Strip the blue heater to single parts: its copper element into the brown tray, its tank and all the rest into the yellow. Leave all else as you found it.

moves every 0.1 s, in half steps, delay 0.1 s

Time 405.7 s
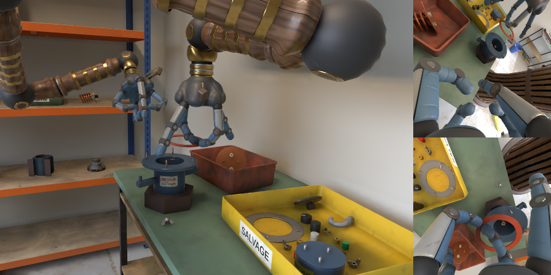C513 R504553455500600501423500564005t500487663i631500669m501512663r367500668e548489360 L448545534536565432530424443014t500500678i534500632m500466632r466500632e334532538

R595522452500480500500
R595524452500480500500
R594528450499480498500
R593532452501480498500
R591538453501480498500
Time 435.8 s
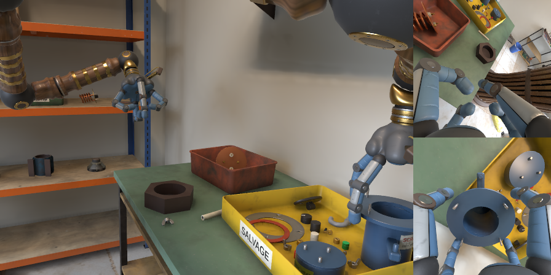C513 R600568405500600500464500593171t500405679i595500679m500595679r406500679e540481320 L448545534536565433530424443014t500500678i534500632m500466632r466500632e334532538

R498440499
R498434499e506468500
R496444499e508466502
R498462499
R498482499
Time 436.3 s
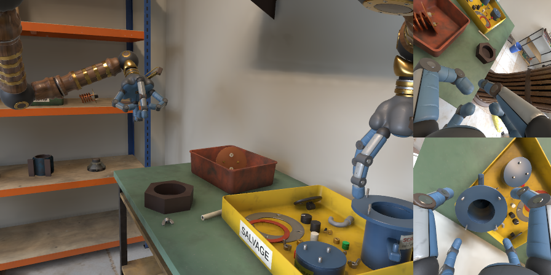C513 R600554405500600500464500593171t500405679i595500679m500595679r406500679e541473318 L448545534536565433530424443014t500500678i534500632m500466632r466500632e334532538

hold
hold
hold
R498498499t500499500i506500500m500502500r494500500
Rt500494500i519500497m500506500r477500496
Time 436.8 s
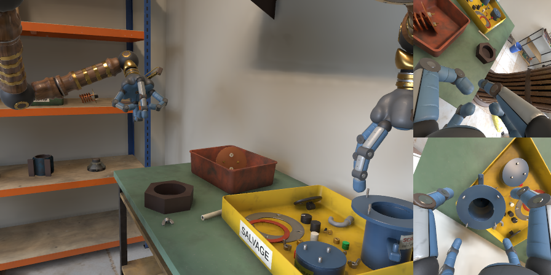C513 R600553405500600500464500593171t500405679i596500679m500595679r405500679e541473318 L448545534536565433530424443014t500500678i534500632m500466632r466500632e334532538

Rt500489500i538500487m500511500r466500490
Rt500488500i539500484m500512500r460500483
Rt500491500i528500485m500509500r472500485
Ri513500491
Ri508500493r491500493
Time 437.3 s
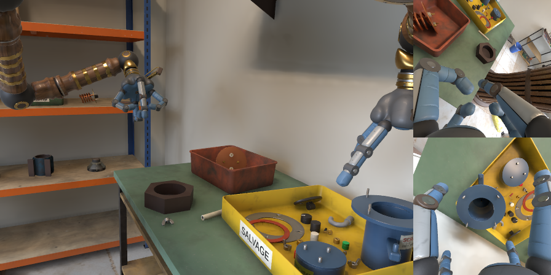C513 R600553405500600500464500593196t500390679i640500662m500610679r359500662e541473318 L448545534536565433530424443014t500500678i534500632m500466632r466500632e334532538

hold
Rt500502500m500498500
R491490502t500508500m500492500
R482480505t500512500m500488500
R467480513t500511500m500489500
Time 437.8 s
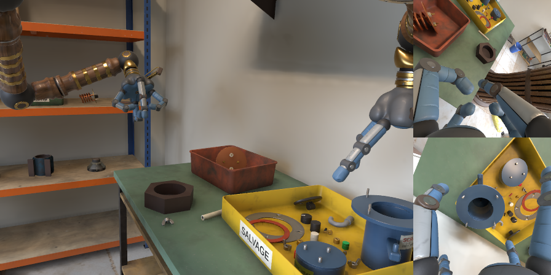C513 R598551405500600500464500593185t500398680i646500658m500602679r354500657e541472318 L448545534536565433530424443014t500500678i534500632m500466632r466500632e334532538

R452488522500498500500t500508499m500489499
R440498528500496500500t500505500m500489500
R433504531500494500500t500505500m500489500e501506504
R428510531500494500500t500506500m500488500e502506507
R426514533500494500500t500507500m500488500e503512511
